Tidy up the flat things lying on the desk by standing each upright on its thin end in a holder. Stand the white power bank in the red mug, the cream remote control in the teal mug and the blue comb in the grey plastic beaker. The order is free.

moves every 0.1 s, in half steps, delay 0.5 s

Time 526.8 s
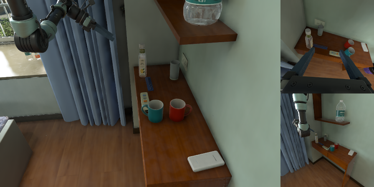C538 R463595485578563503517483403080e407564409

hold
R500504500
R500512500e500512500
R500524500e500526500
R500534500e500538500
R500542500e500542500
R500552500e500542500
R500550500e500540500
R500544500e500540500
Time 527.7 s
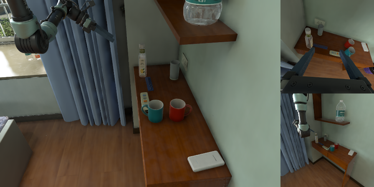C538 R463598485578563503517483403080e406567409

R500540500e500540500
R500538500e500540500
R500538500e500540500
R500540500e500540500
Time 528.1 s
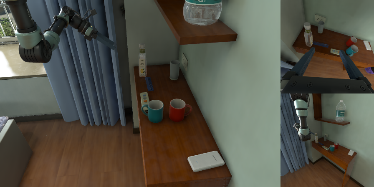C538 R463609485578563503517483403080e406576409

R500538500e500540500
R500538500e500540500
R500540500e500540500
R500542500e500540500
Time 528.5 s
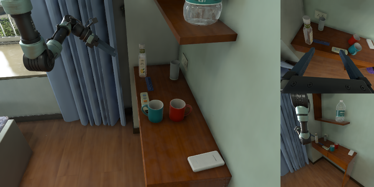C538 R463617485578563503517483403080e406585409

R500540500e500540500
R500540500e500540500
R500538500e500540500
R500538500e500540500
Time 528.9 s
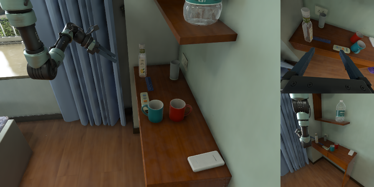C538 R463626485578563503517483403080e406594409

R500532500e501540502
R500522500e501534502
Re500518503
R500502500
